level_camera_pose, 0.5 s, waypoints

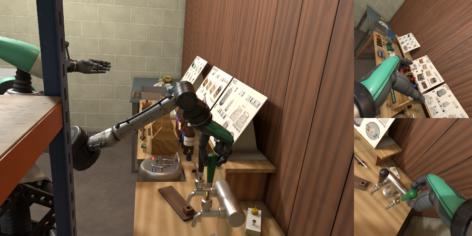R 121 351 706, -1 100 1, 93 1 36, 19, tips 15 29 124, 24 64 126, 6 62 126, -10 44 56, -22 42 51. L -359 216 1456, 99 8 -8, -7 -2 -100, 96, tips 15 12 123, 21 -106 124, 4 -106 125, -13 -107 122, -28 -104 102. Base. Camera 1494, 2 31 95, 100 -6 0
R530588427499600501593501536019t500500500i500500500m500500500r500500500l500500500 L410554614599508492493498400096t500500500i500500500m500500500r500500500l500500500 B500500500

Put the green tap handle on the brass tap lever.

R530591427499600500593501536004t502512497i498490497m500497499 L411554614599508492492498400096
